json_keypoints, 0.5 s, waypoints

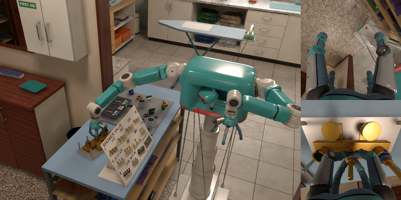R 373 -670 71, -1 1 -100, 52 -86 -1, 21, tips 0 -16 122, 16 0 122, 0 18 122, -18 0 122. L 396 140 391, 0 0 -100, 0 -100 0, 126, tips 0 73 123, 73 0 123, 0 -73 123, -73 0 123. Base. Camera 1607 226 1348, -77 -32 -55, -40 92 2
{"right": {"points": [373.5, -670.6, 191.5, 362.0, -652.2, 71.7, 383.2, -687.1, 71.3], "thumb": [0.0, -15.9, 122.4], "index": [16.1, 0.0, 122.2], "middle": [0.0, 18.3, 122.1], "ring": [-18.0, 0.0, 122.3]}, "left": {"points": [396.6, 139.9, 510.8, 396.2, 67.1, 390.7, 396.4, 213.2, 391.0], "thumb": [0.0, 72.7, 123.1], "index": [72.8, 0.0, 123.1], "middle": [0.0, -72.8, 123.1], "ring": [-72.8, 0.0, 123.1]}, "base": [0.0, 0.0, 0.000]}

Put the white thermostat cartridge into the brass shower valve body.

{"right": {"points": [374.0, -670.8, 190.9, 359.5, -647.7, 71.2, 386.3, -692.0, 70.6], "thumb": [0.0, -22.2, 122.6], "index": [22.3, 0.0, 122.3], "middle": [0.0, 24.3, 122.2], "ring": [-23.6, 0.0, 122.6]}, "left": {"points": [396.3, 139.8, 511.0, 395.9, 67.0, 390.8, 396.1, 213.1, 391.1]}, "base": [0.1, 0.0, 0.000]}
